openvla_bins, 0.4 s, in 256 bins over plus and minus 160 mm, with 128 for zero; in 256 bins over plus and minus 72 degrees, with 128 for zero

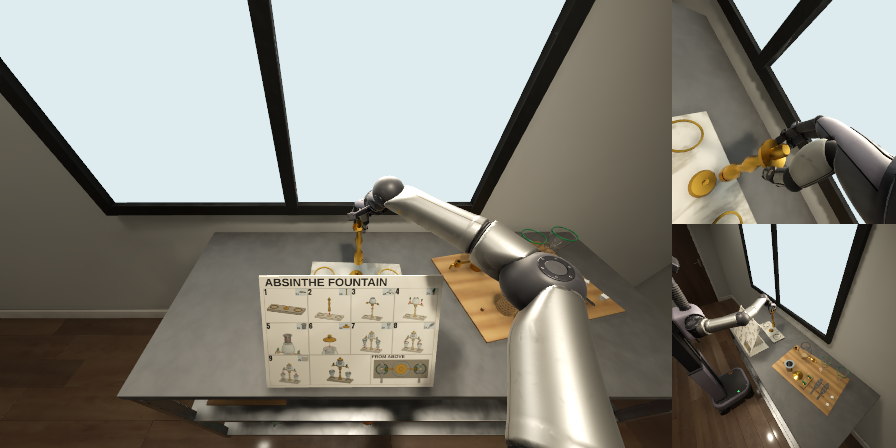R 75 3 680, 0 75 66, -30 -63 72, 31, tips 12 17 105, 20 62 106, 4 59 105, -8 37 47. Base. Head 0 41. Camera 688, 0 -75 -66

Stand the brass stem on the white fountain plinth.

128 129 128 128 128 128 55 127 112 136 128 137 131 129 135 131 128 128 128 128 128 128 128 128
